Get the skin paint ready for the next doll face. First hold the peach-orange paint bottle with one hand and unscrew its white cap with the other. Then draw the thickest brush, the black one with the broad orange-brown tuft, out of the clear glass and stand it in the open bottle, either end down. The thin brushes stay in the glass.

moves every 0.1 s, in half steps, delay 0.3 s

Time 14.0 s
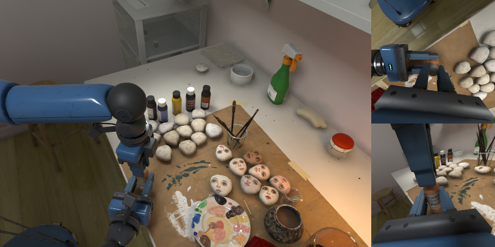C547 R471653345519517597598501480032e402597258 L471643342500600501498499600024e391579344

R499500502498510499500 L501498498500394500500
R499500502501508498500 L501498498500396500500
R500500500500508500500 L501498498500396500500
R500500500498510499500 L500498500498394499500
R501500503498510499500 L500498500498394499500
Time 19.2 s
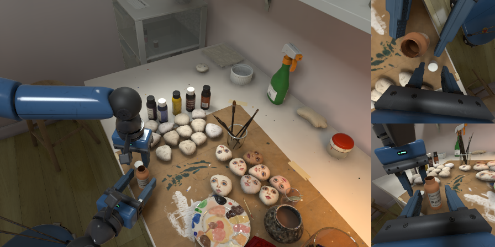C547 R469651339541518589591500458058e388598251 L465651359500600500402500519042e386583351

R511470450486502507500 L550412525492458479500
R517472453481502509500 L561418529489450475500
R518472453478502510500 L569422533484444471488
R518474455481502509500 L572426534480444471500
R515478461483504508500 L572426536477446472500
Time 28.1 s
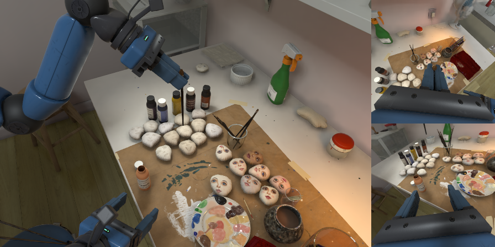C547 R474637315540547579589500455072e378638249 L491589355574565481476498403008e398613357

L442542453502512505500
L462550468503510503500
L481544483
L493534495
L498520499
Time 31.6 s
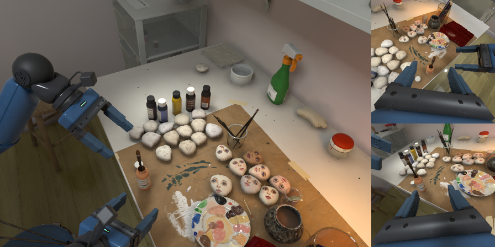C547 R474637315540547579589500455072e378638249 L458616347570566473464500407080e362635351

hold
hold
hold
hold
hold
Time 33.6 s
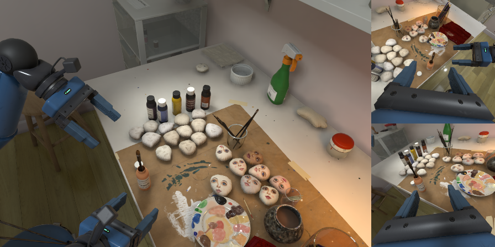C547 R474637315540547579589500455072e378638249 L454613348570566472464500407080e362635352

done
